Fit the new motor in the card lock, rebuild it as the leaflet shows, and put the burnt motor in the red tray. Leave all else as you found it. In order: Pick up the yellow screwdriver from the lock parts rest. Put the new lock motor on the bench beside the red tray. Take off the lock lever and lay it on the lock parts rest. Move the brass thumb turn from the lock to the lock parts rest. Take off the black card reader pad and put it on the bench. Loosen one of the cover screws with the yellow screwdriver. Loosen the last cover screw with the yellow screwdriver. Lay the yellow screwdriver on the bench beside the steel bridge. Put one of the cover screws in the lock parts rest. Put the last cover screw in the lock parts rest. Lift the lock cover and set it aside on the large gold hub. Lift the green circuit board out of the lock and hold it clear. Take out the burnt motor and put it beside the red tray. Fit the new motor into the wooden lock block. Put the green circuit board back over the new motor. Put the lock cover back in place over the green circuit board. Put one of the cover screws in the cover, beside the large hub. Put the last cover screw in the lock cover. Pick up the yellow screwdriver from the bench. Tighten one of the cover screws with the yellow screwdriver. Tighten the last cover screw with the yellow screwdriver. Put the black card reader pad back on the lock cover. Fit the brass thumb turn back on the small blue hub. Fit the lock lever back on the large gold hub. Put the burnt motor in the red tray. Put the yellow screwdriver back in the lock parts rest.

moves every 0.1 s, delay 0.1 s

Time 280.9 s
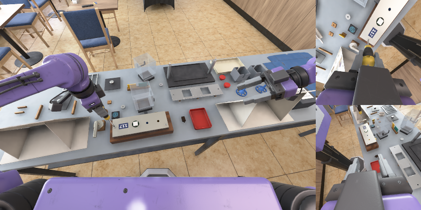C557 R576588319418557500500500600056e635569236 L444606311503600503571500430032e372558263 E500557

L500499500500425499500
L500500500500425499500e503493502
L500500500500425499500
L500500500500424499500
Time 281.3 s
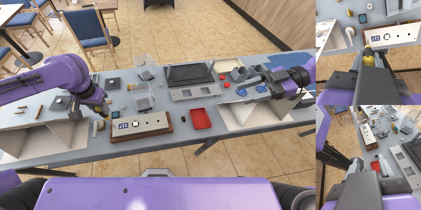C557 R576588319418557500500500600056e635569236 L444606311501600504600499495032e373556263 E500557

L500499500500424500500
L500499500500424500500e505487504
L500499500500424500500
L501500499500433499500
